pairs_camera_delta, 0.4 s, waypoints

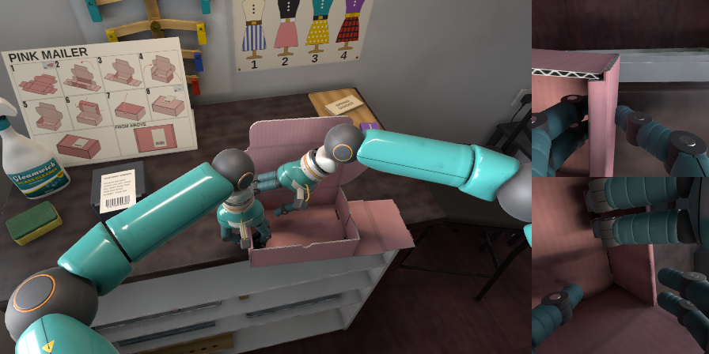R -2 61 725, -62 52 59, -79 -42 -45, 65, tips 0 -42 145, 12 40 146, -12 40 146. L -45 143 712, 4 66 75, -99 13 -6, 3, tips 0 2 143, 12 -19 145, -12 -19 145. Base. Camera 662, 1 -66 -75

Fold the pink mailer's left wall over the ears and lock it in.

R: position x=+0 y=+6 z=+6 rotation rx=+0.5 ry=+0.2 rz=+0.6 grip=-1 thumb thumb_x=+0 thumb_y=+1 thumb_z=-1 index index_x=+0 index_y=+0 index_z=+0 middle middle_x=+0 middle_y=+0 middle_z=+0 | L: position x=+0 y=+0 z=+0 grip=-3 thumb thumb_x=+0 thumb_y=-17 thumb_z=-10 index index_x=+0 index_y=+16 index_z=-6 middle middle_x=+0 middle_y=+15 middle_z=-5 | base forward=+0 left=+0 turn_left=+0.0
